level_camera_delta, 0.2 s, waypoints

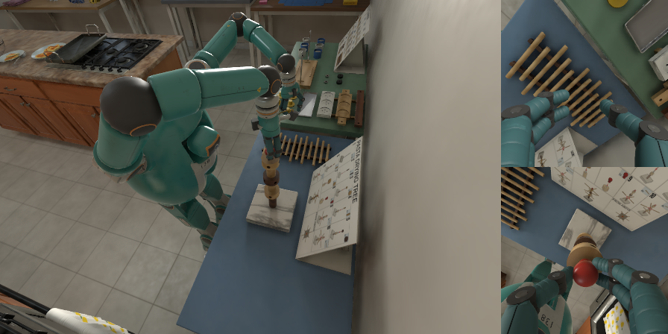R 8 537 505, 1 100 0, 26 0 -97, 21, tips 0 -20 145, 12 18 146, -12 19 146. L 135 713 913, 16 99 -6, 89 -12 44, 38, tips 0 28 146, 12 -27 147, -12 -27 147. Base. Camera 902, -8 77 63, 100 10 0

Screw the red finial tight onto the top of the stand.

R501501500500554500485t500523490i500484493m500482493 L501500500500500500499t500500500i500500500m500501500
